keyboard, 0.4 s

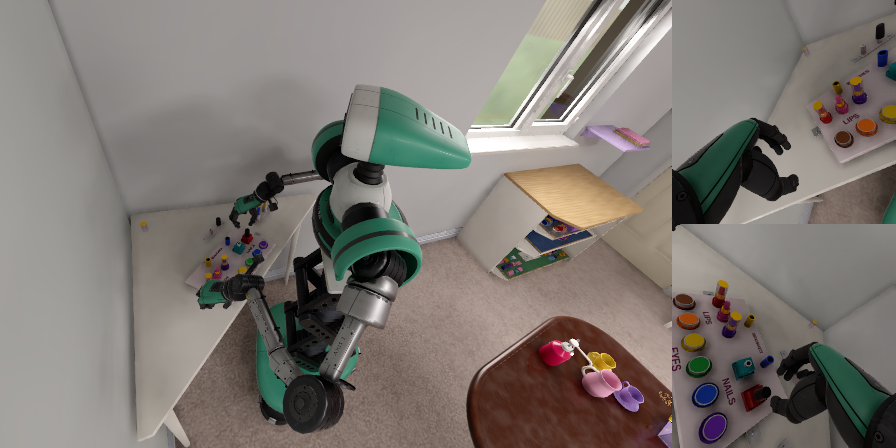R -158 916 832, 0 100 0, -96 0 -30, 30, tips 15 24 124, 24 70 125, 7 70 125, -10 40 63, -22 39 57. L -166 897 476, 0 100 0, 96 1 -27, 38, tips 15 -21 125, 24 -73 126, 6 -73 126, -10 -40 66, -21 -39 60. Base. Camera 1019, 16 70 70, 97 -23 0

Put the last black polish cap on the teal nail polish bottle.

R> a74 r5 w33 k1 q8 j1 middle -1 0 0 ring 0 1 3 little 1 0 2
